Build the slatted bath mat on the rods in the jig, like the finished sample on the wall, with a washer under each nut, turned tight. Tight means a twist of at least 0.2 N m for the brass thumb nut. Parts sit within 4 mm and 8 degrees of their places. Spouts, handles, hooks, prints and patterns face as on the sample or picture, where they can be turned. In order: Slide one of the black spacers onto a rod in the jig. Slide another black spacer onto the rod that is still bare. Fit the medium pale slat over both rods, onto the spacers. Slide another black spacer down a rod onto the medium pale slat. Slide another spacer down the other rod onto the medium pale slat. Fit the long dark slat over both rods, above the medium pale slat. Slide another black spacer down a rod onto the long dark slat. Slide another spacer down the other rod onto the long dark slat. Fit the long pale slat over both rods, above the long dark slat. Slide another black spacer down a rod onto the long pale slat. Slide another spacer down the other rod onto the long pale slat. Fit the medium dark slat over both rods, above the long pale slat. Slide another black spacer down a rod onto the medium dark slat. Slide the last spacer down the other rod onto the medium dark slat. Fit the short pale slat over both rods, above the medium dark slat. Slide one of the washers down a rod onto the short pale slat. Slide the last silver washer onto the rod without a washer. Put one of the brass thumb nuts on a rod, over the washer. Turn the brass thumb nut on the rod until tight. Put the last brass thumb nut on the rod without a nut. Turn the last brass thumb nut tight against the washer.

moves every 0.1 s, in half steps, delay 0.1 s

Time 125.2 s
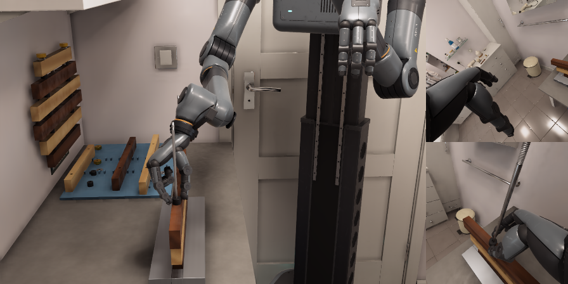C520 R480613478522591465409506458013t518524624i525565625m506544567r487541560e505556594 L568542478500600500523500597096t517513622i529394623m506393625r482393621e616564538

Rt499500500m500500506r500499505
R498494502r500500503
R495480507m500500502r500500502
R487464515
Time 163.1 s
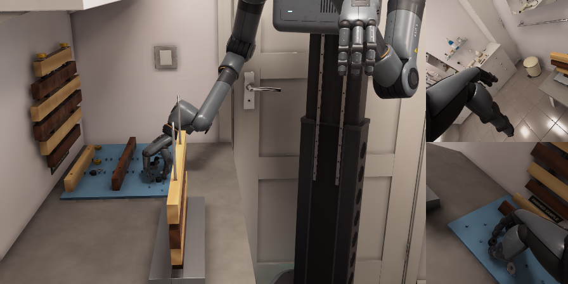C520 R455651593504599486405500468011t517527624i525565625m506544575r487540567e526560668 L568542478500600500523500597096t517513622i529394623m506393625r482393621e616564538

Rt500504500i500494500
Rt500504500i500494500
Rt500502500i500496499r500500499
Rt501505498i500494497m500500497r500500497
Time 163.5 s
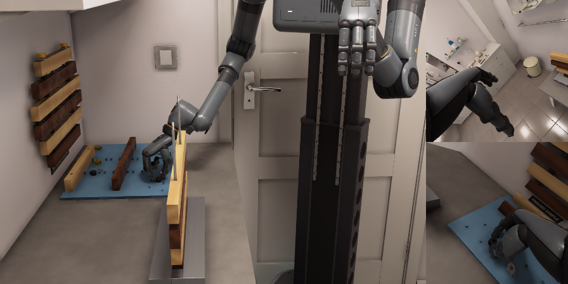C520 R455651593504599486405500468006t517529624i525561626m506544575r487540567e526560668 L568542478500600500523500597096t517513622i529394623m506393625r482393621e616564538

hold
Rt501508498i499493498m500500497r500500497
Rm500500497r500500497
Rt501507499m500500497r500500497
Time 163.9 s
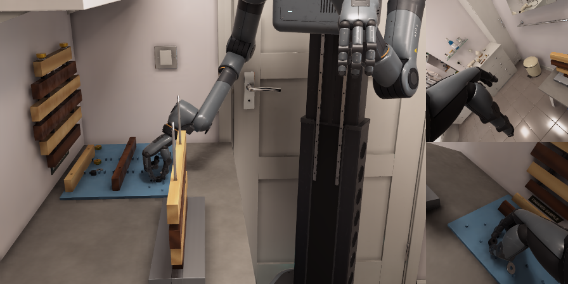C520 R455651593504599486405500468006t517530623i525560625m506544572r487540564e526560668 L568542478500600500523500597096t517513622i529394623m506393625r482393621e616564538

hold
R500498500i499492498m500500497r500501498
R500484500
R500464498
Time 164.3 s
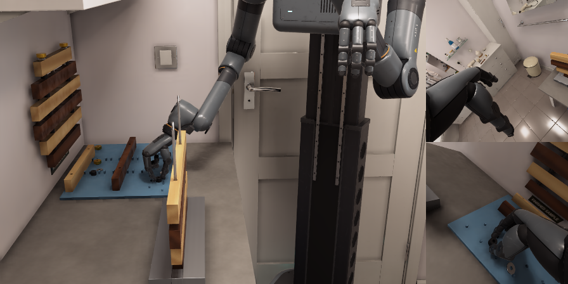C520 R455651593504599486405500468006t516530624i525559626m506544568r487541561e526560668 L568542478500600500523500597096t517513622i529394623m506393625r482393621e616564538

R501440488e480476528
R499422472500498500500e472474527
R499420450500496500500
R500426430500494498500
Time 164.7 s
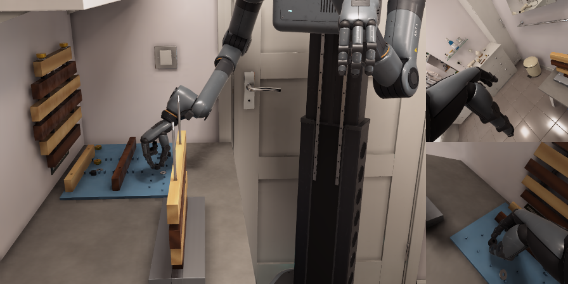C520 R455637589504599486405500467006t516529624i525559626m506544567r487541560e522556674 L568542478500600499523500597096t517513622i529394623m506393625r482393621e616564538

R497428420500492500500
R496430418500492500500
R499430420500492500500
R499428422500490500500e448504463
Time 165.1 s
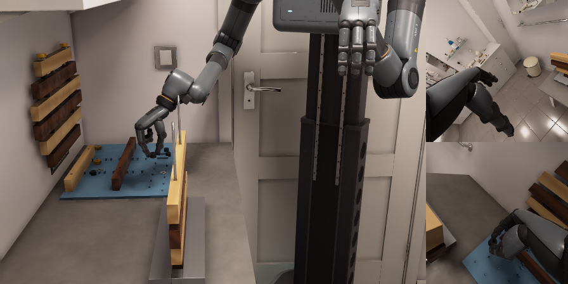C520 R455621572505599487407500462006t516529624i525559626m506544567r487541560e514556669 L568542478500600500523500597096t517513622i529394623m506393625r482393621e616564538

R499428422500490500500e448504457
R499430420500490500500e453506448
R502432417500490500500e456504442
R504432417500490500500
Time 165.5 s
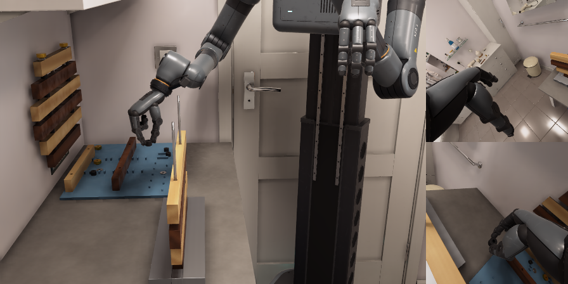C520 R455605554506599487411500455006t516529624i525559626m506544567r487541560e504558660 L568542478500600499523500597096t517513622i529394623m506393625r482393621e616564538

R506434417500490500500
R508436415500490498500
R512438415500490500500
R516442414500492500500
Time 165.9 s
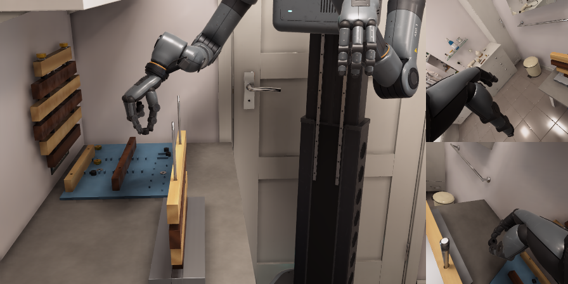C520 R457591536507599488414500448006t516529624i525559626m506544567r487541560e495558644 L568542478500600499523500597096t517513622i529394623m506393625r482393621e616564538

R522446412498492500500
R528448409498490500500
R530450411500490500500
R534452413500490500500
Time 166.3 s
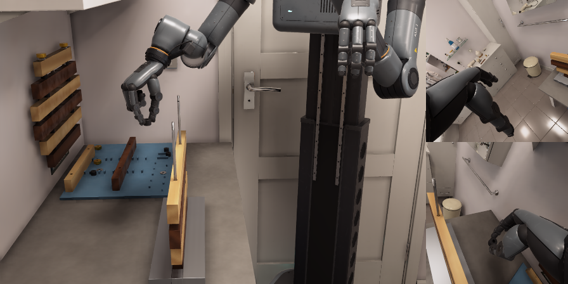C520 R462579516508599488418500443006t516529624i525559626m506544567r487541560e490557625 L568542478500600499523500597096t517513622i529394623m506393625r482393621e616564538

R536454412500492500500e492476414
R538454412500492500500e496472416
R542456414498492500500e504470417
R546458415498492500500
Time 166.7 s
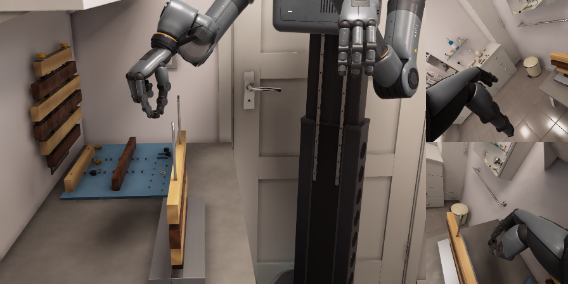C520 R470569496508599489422500437006t516529624i525559626m506544567r487541560e489552605 L568542478500600499523500597096t517513622i529394623m506393625r482393621e616564538

R545462420500494500500
R541468426500494500500
R527490447
R514510473
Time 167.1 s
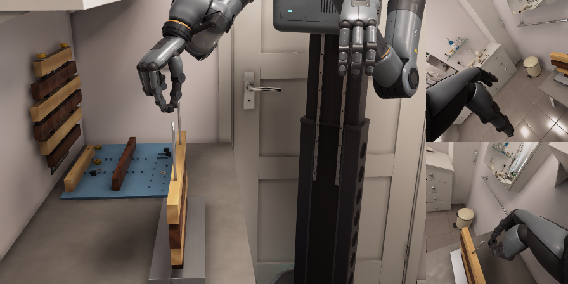C520 R479561479509599490425500434006t516529624i525559626m506544567r487541560e492544588 L568542478500600499523500597096t517513622i529394623m506393625r482393621e616564538

R505512491t503507499
R500506500
hold
R500500500
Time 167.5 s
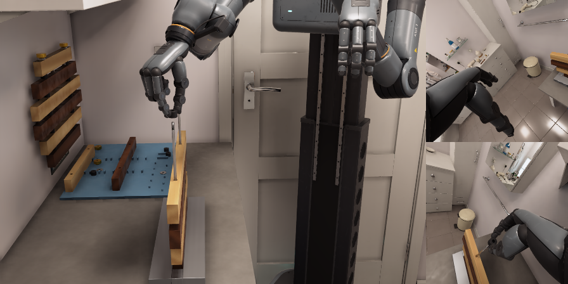C520 R480564477509599490425500434006t518529624i525559626m506544567r487541560e494543585 L568542478500600500523500597096t517513622i529394623m506393625r482393621e616564538

hold
hold
R500508500
R500516502498498500500
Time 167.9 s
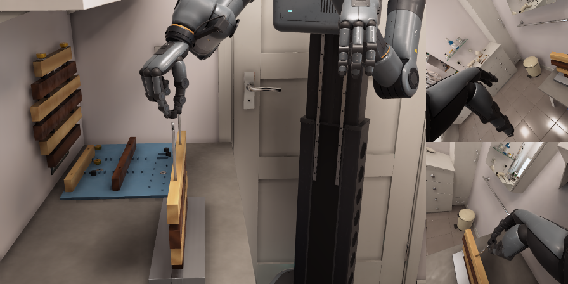C520 R480564477509599490425500434006t518529624i525559626m506544567r487541560e494543585 L568542478500600500523500597096t517513622i529394623m506393625r482393621e616564538

R500518502
R500514500t500507498
R500510500
hold
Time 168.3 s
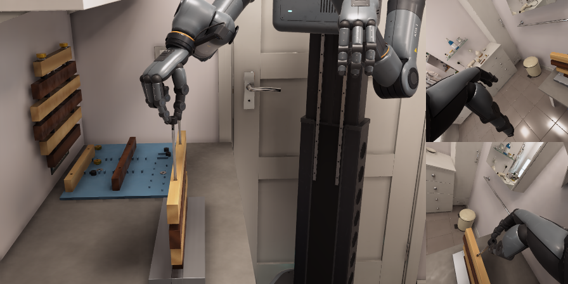C520 R480567477509599489426499433006t517529624i525559626m506544567r487541560e494545586 L568542478500600500523500597096t517513622i529394623m506393625r482393621e616564538

hold
hold
R498514502
R498528502498502496500
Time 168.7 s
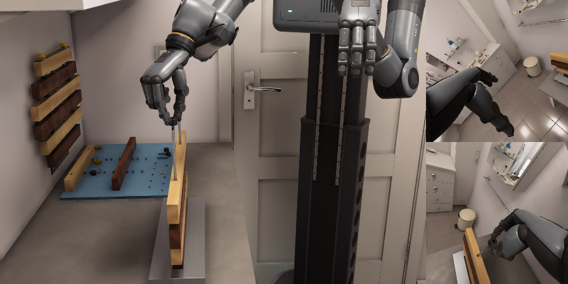C520 R480568477509599489426499433006t517529624i525559626m506544567r487541560e494545587 L568542478500600500523500597096t517513622i529394623m506393625r482393621e616564538

R498534502491502487500
R496534502484500479500
R496538504482500476500
R496542504482500476500
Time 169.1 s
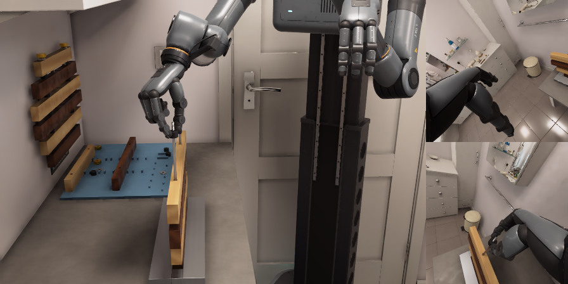C520 R480575477520596481425502434006t517529624i525559626m506544567r487541560e495549590 L568542478500600500523500597096t517513622i529394623m506393625r482393621e616564538

R496558502486500483500
R498576500493500491500
R500576500
R502564500t501505499i499495498e506506503
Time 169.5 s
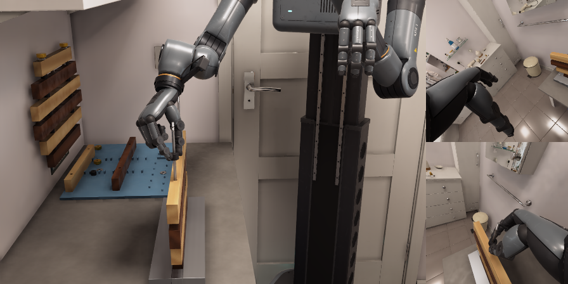C520 R480589477531591473426506433006t517529624i525559626m506544567r487541560e498553595 L568542478500600500523500597096t517513622i529394623m506393625r482393621e616564538

R500546500t501502500i500498500
R500528500t500499500i500501500
R500512500t500499500i500501500
R500504500t500498500i500502500
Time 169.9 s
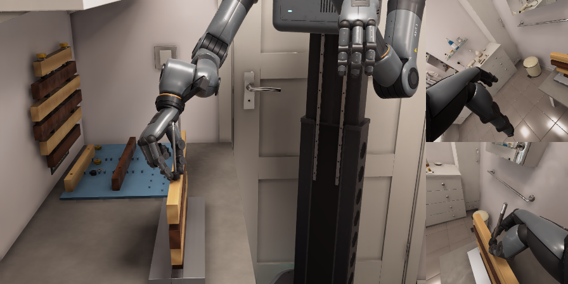C520 R480598477531591473426505433008t517528624i525560626m506544567r487541560e499554596 L568542478500600500523500597096t517513622i529394623m506393625r482393621e616564538

Rt500498500i500502500
Rt500495500i500507500m500500501r500500501
Rt500494499i501509499m500500504r500499504
Rt500497499i500506499m500500506r500499505
